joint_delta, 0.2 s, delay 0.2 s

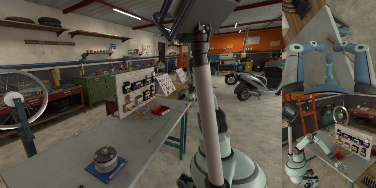R joints 63 32 94 -123 -18 -57, 316 -596 864, 38 -48 -79, -47 63 -61, 22, tips 0 -19 133, 16 10 133, -16 10 132. Torso joints 142. Base. Camera -164 689 1333, 63 -72 -28, -76 -65 -5

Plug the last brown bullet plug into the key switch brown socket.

R496517497521513482500t500500500i500500500m499501500
